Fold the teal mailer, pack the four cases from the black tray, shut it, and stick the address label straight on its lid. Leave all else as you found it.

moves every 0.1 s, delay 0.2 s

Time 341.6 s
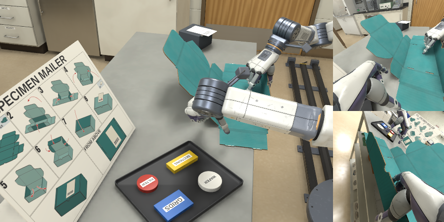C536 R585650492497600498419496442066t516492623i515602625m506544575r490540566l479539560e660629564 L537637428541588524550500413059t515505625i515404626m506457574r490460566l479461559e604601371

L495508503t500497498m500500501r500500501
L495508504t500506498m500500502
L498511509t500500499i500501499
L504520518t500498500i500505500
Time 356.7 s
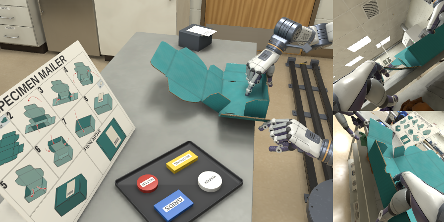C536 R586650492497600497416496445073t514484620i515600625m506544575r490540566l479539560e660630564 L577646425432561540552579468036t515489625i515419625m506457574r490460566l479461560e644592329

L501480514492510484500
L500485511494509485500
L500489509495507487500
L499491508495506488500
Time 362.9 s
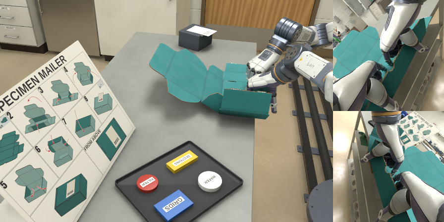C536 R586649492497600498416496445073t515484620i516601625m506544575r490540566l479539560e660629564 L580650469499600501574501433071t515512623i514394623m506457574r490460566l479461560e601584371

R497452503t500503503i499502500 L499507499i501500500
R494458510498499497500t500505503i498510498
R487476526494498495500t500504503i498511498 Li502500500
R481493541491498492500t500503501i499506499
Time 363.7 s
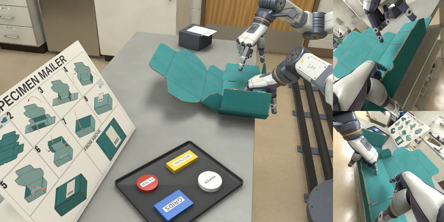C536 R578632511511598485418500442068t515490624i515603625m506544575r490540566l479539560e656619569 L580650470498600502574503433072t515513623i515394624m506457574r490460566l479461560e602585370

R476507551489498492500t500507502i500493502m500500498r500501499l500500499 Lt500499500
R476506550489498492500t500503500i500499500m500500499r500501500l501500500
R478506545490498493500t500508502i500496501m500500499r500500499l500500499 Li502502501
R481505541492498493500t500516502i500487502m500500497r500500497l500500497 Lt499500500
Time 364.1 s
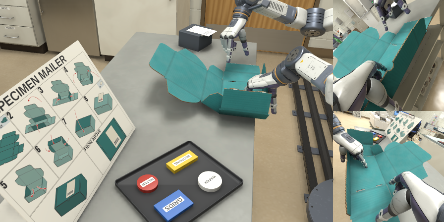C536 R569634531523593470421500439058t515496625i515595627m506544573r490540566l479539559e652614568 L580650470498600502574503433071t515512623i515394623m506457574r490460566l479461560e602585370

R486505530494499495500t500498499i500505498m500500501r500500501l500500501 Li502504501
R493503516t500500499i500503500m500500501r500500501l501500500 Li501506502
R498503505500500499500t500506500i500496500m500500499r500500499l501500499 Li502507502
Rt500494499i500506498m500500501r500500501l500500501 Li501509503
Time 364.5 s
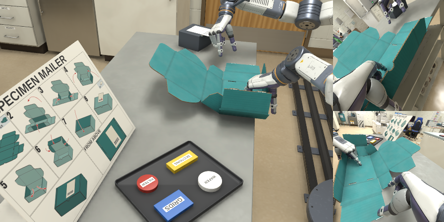C536 R563635543530588462422499437052t515501626i515592627m506543573r490540566l479539559e644606563 L580650470497600502574503433072t515512623i515394623m506457574r490460566l479461560e602585370

Rt500500499i500503500m500500501r500500501l500500501 Li501510503
R498501500t500490498i500510498 Li502512504
Lt501500500i502513504
Li502514504
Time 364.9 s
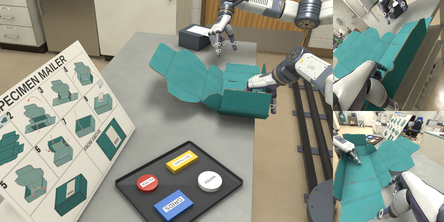C536 R563635543530588463422500437054t515500625i515595627m506544574r490540566l479539559e644605563 L579650470497600502574503433071t514512623i515395624m506457574r490460566l479461560e602585370

hold
Li501512503
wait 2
Lt499498499
hold
Lt499498500
Lt501498501
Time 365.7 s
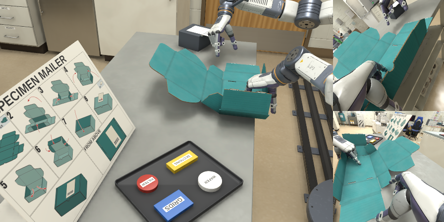C536 R563635543530588463422500437060t515495624i515598626m506544574r490540566l479539559e644605563 L579650470497600502574504433069t515511623i515397625m506457574r490460566l479461560e602585370

Lt501497501i502511502
hold
hold
hold
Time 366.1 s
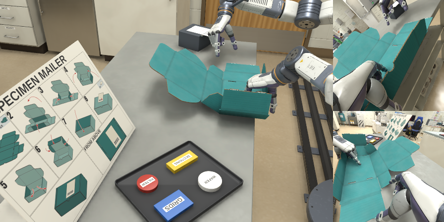C536 R563635543530588463422500437060t515495624i515598626m506544574r490540566l479539559e644605563 L579650470497600502574504433066t516508623i515397624m506457574r490460566l479461560e602585370

Li501512503
hold
hold
Lt499500500
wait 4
R495509500t500501500i500499500
R491517499t500506501i500495501r500500499
R488521499t500504500i500496500r499500500
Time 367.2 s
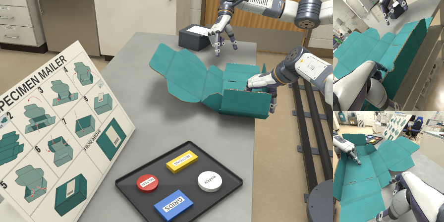C536 R563636543530588463422500437060t515496624i515598626m506544574r490540566l479539559e643605562 L579650470497600502574504433066t515508623i515397624m506457574r490460566l479461560e602585370

R488520499t500505501i500496501r500500499
R489517499t500514501i500487501m500500498r500500498l500500498
R490514500t500502499i500499499m500500501r501500500l501500500
R492513500m500500501r500500501l500500501e479470472
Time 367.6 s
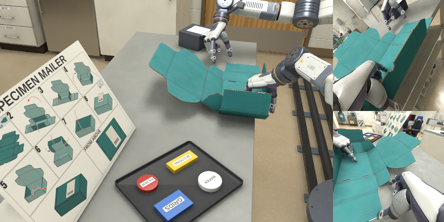C536 R558644543530588462422500437049t515503625i515591627m506544574r490540565l479539559e638602555 L579650470497600502574504433066t515508623i515397624m506457574r490460566l479461560e602585370

R494511494t500495499i500504499l500500501e486485481
R495509485t500503500i500497500m500500499e503511498 Lt501500500
R496509482t500499500i500499500m500500499
R498505481t500499500m499500500
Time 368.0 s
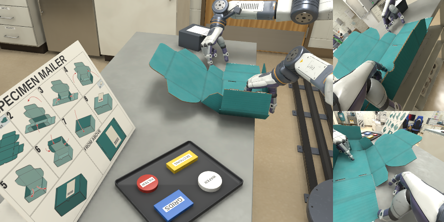C536 R556648540530588462422500438048t515504624i515590626m506544574r490540566l478539560e634597549 L579650470497600502574504433066t515508623i515397624m506457574r490460566l479461560e602585371

R503497484502502501500m500500501
R507493487503503502500
R510488490503504504500 Lt499500500
R511483487505506505500
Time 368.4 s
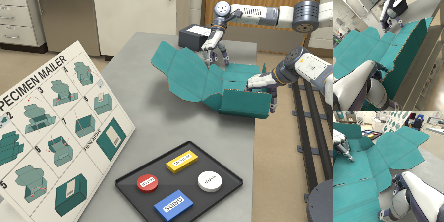C536 R557647534528589465421501439049t515503624i515590626m506544574r490540566l478539560e641608555 L579650470497600502574504433066t516508623i515397624m506457574r490460566l479461560e602585370

R512480483508509505500
R511480477509510506500
R509483474509511506500
R505488470509512505500
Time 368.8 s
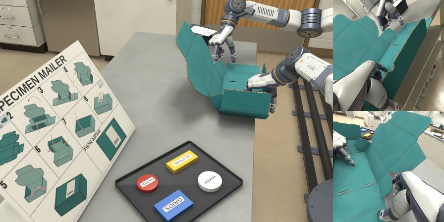C536 R561640528518594471414500448050t515503624i515591625m506544575r490540566l478539560e650616564 L579650470497600502574504433066t516508623i515397624m506457574r490460566l479461560e602585370

R501492468510513505500
R495499466510513504500i502501500
R491504466510514503500
R489511468509515502500i504504500 Li504509503
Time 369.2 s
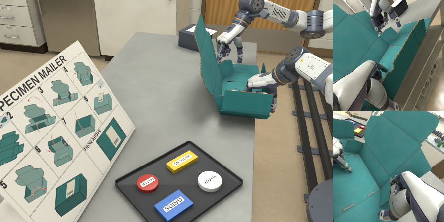C536 R562637517506598483406500466048t515503624i513588625m506544575r490540566l478539560e652617565 L579650470497600502574504433065t516508623i513400625m506457574r490460566l479461560e602585370

R488516471509515502500i505504500 Li506508502
R489519475508514501500
R491515480507512500500i506501500 Li507506502
R499492493505502500500i505502500 Li507506502
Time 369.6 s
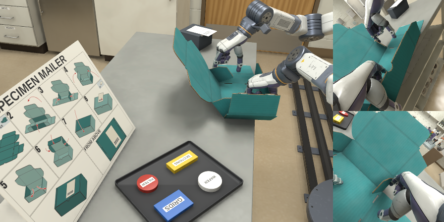C536 R558641507500600494401499488050t515503624i514591625m506544575r490540566l478539560e647619558 L579650469496600502575504434064t516508623i513401625m506457574r490460566l479461560e602585370

R510469506503490500500t500499500i503503500
R524466516501484500500
R537480519500482499500t500497500i499503500 Li506507502
R545492520500482499500t500497500i497501500 Li506506502
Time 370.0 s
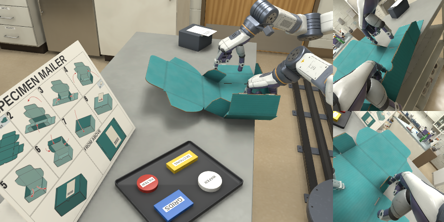C536 R562633507499600499402499482052t515502624i519594625m506544575r490540566l478539560e647616560 L579650469496600502575504434064t516508623i514401625m506457574r490460566l479461560e602585370

R548496521500483499500t500495500i497502500 Lt498500500
R550498522500483499500 Li506506502
R551499522500482499500t500496500i499504500
R551499522500482499500
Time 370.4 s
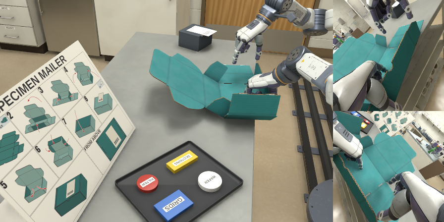C536 R582630516499600500409499459058t515497624i516596625m506544575r490540566l478539560e661617574 L579650469496600502575504434065t516508623i515401626m506457574r490460566l479461560e602585370

R550499522500483499500t500496500i500504500
R548504518500483499500i500502500 Li506506501
R543510514500484499500t500501500i500498500 Li506505501
R527514507500489498500
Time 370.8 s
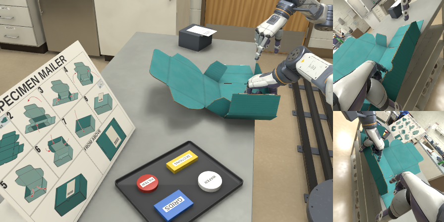C536 R602629524499600500421499438065t515492624i515601625m506544575r490540566l478539560e679616586 L579650469496600502575504434065t516508623i516400626m506457574r490460566l479461560e602585370

R509514502t500504500i500496500 Li505506502
R497513498t500503501i500496501m500500499 Li504507502
R494513498t500510502i500489502m500500498r500500498l501500498 Li504508502
R494512498t500502500i500497500m500500499r500500499l501500500 Li503508502
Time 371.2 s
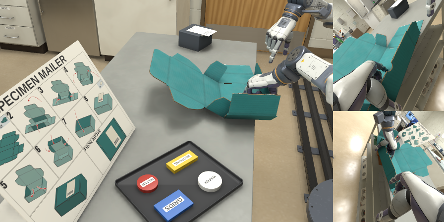C536 R609634525500600500428500431059t515496625i515596625m506544574r490540566l478539560e686617588 L579650469496600502575504434065t515508623i517400625m506457574r490460566l479461560e602585370

R494511497t500510501i500490501m500500498r500500498l500500499
R494511497t500497499i500502499m500500501r500500501l500500501 Li503509502
R495511497t500499499i500501499
R497508499 Li502509502
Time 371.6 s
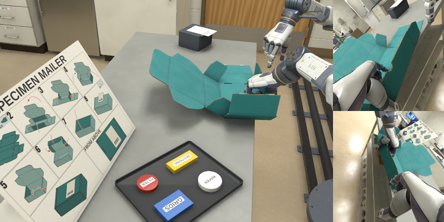C536 R607639524500600500428500431047t515504626i515587627m506544573r490540565l479539559e685619587 L579650469496600502575504434065t515508623i517400625m506457574r490460566l479461560e602585370

R498504500t500500499
Rt500501500i500497500
Rt500513500i500485500m500500498r500500498l500500498
Rt499500500i500499500m500500501r500500501l500500501
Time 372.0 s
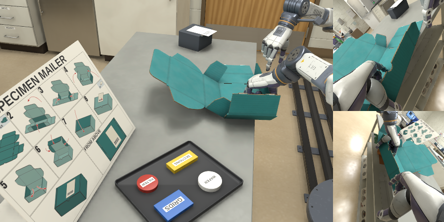C536 R607640523500600500428500431051t515501625i515590625m506544574r490540566l479539559e685619586 L579650470496600502575504434065t515508623i516400625m506457574r490460566l479461560e602585370

Rt500499500i500505500m500500501r500500501l500500501
Rm500500501r500500501
Lt500500499i502508502
hold
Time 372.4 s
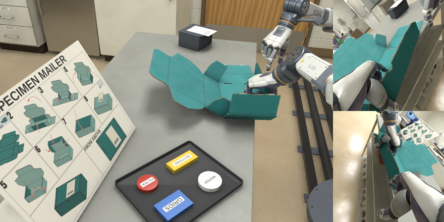C536 R607640523500600500428500431048t515503625i515590626m506544574r490540566l478539560e685619586 L579650470496600502575504434065t515508623i516400625m506457574r490460566l479461560e602585370

hold
Lt500499500
Lt501500501
R493501501500499500500
R482501502500498500500
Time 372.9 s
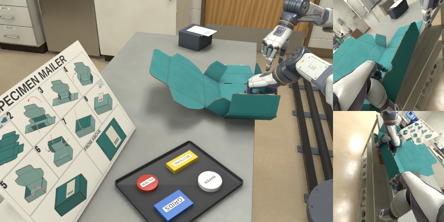C536 R607640523500600500428500431049t515503625i515591626m506544574r490540566l478539560e685619586 L579650470497600502575504433065t516508622i516400625m506457574r490460566l479461560e602585370

R473500502500496500500 Lt500499500
R469500500500495500500
R470500494500494500500
R472501488500494500500
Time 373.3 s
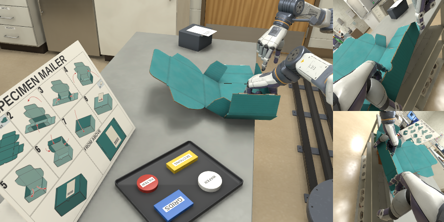C536 R599640524500600500430500428049t515503625i515591626m506544574r490540566l478539560e678620583 L579650470497600502575504433065t517509623i516400625m506457574r490460566l479461560e602585370

R477500482500494500500 Li502509502
R482501476500494500500
R490501473500494500500i500503499 Li502508502
R498501471500493501500i500504499
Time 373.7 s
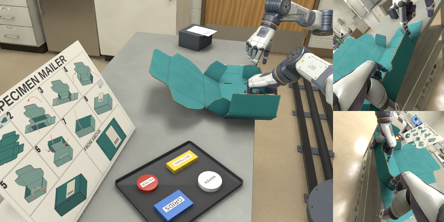C536 R590640518500600500437500423048t515503625i515588626m506544574r490540566l478539560e667620576 L579650470497600502575504433065t517509623i515401625m506457574r490460566l479461560e602585370

R506501472500493500500i500505499
R512501476500494500500
R511492487500496500500
R504473501
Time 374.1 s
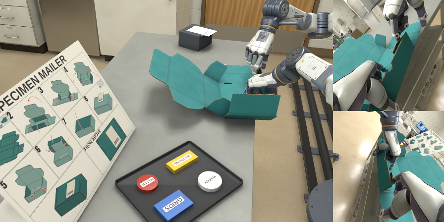C536 R590640507500600500444500417050t515503625i514592625m506544574r490540566l478539560e663622573 L579650470497600502574504433065t517509623i515400625m506457574r490460566l479461560e602585370

R496462509497500499500i502496501
R490469511492505496500t500505500i502490501m500500499r500500498l501500498
R488485508488509494500t500509500i501487501m500500497r500500497l501500497
R486493505485511493500t500510500i500489500r500500497 Li500507501
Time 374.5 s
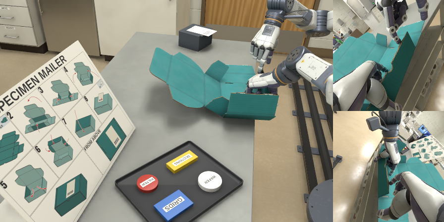C536 R591629507500600498445498417049t515503625i515591625m506544574r490540566l478539560e660617573 L580650470497600503574504433065t517509623i516401626m506457574r490460566l479461560e602585370

R485496504485511492500i500494500
R485496504485511492500t500499500i500502500m500500501r500500501l500500501
R486496504485512493500t500493500i500509500m500500502r500500502l500500502
R487497503485512493500t500492500i500510500m500500503
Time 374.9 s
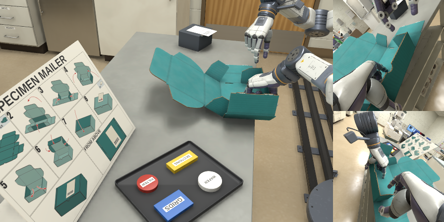C536 R586625508509597477432489427033t515513625i515579626m506544571r490540563l479539557e660619572 L580650470497600503574504433065t517509623i516401625m506457574r490460566l479461560e602585370

R486498504485512493500r500500502 Li500508502
R486498504485511493500l500500501
R486499504485511493500 Lt501500500
R487499503485511493500
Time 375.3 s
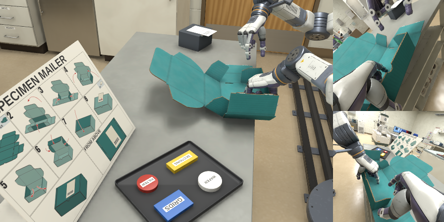C536 R581623509513589456420483442046t515505625i515589626m506544574r490540566l479539559e661623571 L580650470497600503574504433065t517509623i515401625m506457574r490460566l479461560e602585370

R486501503485512492500i500499500
R486501504485512492500t500506500i500494500m500500499r500501499l500500499
R487502504485512493500t500500499i500499500m499500500r500501500l501500500
R487503504485512493500t500507500i500493500m500500498r500500499l500500499
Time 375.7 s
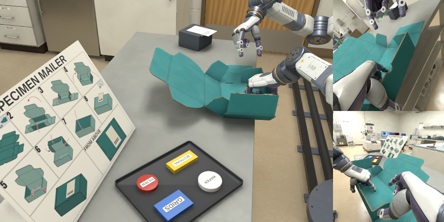C536 R576622509513576436410482460047t515504625i515589626m506544574r490540566l479539560e663626569 L580650470497600503574504433065t518509623i515401626m506457574r490460566l479461560e602585370

R487504504485511493500t500498500i500502500m500500501r500500501l500500501
R486504504485511493500
R487506504485511493500m500500501 Li501507501
R487506504485512493500 Lt499499500
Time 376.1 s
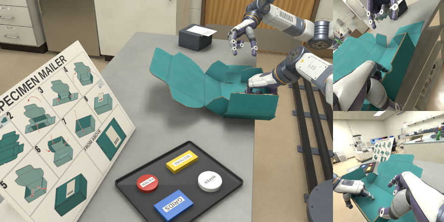C536 R571622510509559420404485478041t515508625i515585626m506544574r490540566l479539559e665631567 L580650470497600503574504433065t518509623i515401626m506457574r490460566l479461560e602585370

R487506503485512492500t500501500i500499500l500500499
R487505503485512492500t500506500i500494500m500500498r500500498l500500498 Li501507502
R487505503485512493500t500501500i500499500m501500500r500500499l501500500 Li501508502
R487506504485512493500t500505500i500495500m500500499r500500499l501500499
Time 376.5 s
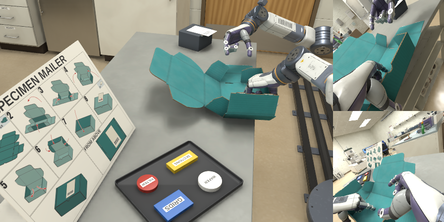C536 R566623511500541409400493497044t515506625i515587626m506544574r490540566l478539560e667636564 L580650470497600503574504433064t517508622i515401625m506457574r490460566l479461560e602585370

R487506503485511493500t500504500i500496500r500500499
R487506503485511493500t500502500i500498500r499500500
R487506502485511493500t500497500i500504500m500500501r500500501l500500501
R488506502485512492500t500495500i500506500e505508495
